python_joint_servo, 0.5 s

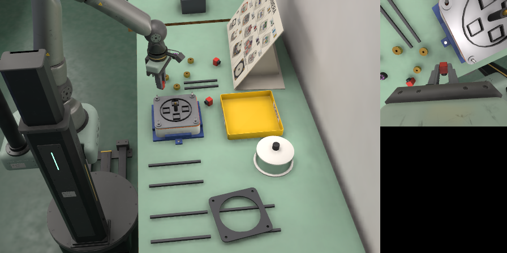R joints 35 7 -48 127 8 47 28, 100 -359 870, 0 -1 -100, -90 43 0, 19. Torso joints 383. Base. Camera -1079 -398 1912, 67 -3 -74, -8 -100 -3
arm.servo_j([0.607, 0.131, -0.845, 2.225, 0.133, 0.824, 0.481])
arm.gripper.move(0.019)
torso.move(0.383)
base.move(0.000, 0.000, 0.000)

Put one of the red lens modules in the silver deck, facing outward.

arm.servo_j([0.633, 0.104, -0.998, 2.063, 0.103, 1.021, 1.141])
arm.gripper.move(0.000)
